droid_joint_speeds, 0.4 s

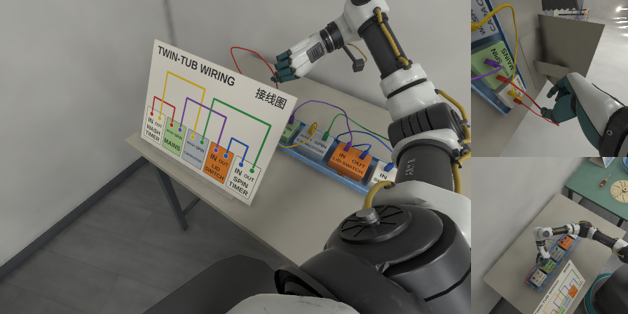R joints 32 70 79 116 -93 -130, 486 -489 189, 74 21 -64, -37 92 -12, 13, tips 15 27 125, 15 67 125, 6 43 74, -10 40 66, -22 39 59. Torso joints 315. Base. Camera 82 -50 557, 48 -36 -80, -56 -83 3

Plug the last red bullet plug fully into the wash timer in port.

[0.24, -0.42, -0.30, -0.35, -0.16, -0.08, 0.87, 0.000, 0.000, 0.000, 0.000, 0.000, 0.000, 0.000, 0.000, 0.000, 0.000, 0.000, 0.000, 0.000, 0.000, 0.000, 0.000, 0.000, 0.000, 0.000]
